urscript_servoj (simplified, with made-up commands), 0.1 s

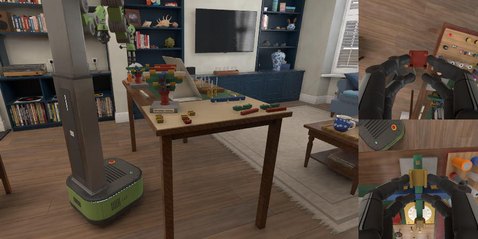R joints -44 37 20 50 129 137 114, 486 198 1030, 0 0 -100, 53 85 0, 25, tips 18 -20 147, 18 21 147, -18 12 144, -18 -13 144. L joints 43 34 69 12 116 153 -126, 482 567 1200, 1 0 -100, 95 -32 1, 26, tips 18 21 146, 18 -21 147, -18 -14 145, -18 14 145. Torso joints 837. Base. Camera -687 -1299 1158, 73 61 -33, 64 -77 -1
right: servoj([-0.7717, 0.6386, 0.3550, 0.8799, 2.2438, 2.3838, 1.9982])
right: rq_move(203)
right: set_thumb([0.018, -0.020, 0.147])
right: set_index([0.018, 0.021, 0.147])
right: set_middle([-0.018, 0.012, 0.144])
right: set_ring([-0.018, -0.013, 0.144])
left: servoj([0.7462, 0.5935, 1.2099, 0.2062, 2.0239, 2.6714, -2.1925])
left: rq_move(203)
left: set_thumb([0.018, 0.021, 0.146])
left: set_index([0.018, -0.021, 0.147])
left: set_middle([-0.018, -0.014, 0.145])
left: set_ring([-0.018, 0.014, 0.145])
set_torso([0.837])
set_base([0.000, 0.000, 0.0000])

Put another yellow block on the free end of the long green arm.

right: servoj([-0.7825, 0.6318, 0.3542, 0.8871, 2.2442, 2.3831, 2.0095])
right: rq_move(233)
right: set_thumb([0.018, -0.014, 0.145])
right: set_index([0.018, 0.013, 0.144])
right: set_middle([-0.018, 0.013, 0.144])
right: set_ring([-0.018, -0.015, 0.144])
left: servoj([0.7465, 0.5933, 1.2107, 0.2059, 2.0238, 2.6716, -2.1929])
left: rq_move(233)
left: set_thumb([0.018, 0.015, 0.145])
left: set_index([0.018, -0.012, 0.144])
left: set_middle([-0.018, -0.013, 0.144])
left: set_ring([-0.018, 0.013, 0.144])
set_base([0.000, 0.000, 0.0003])
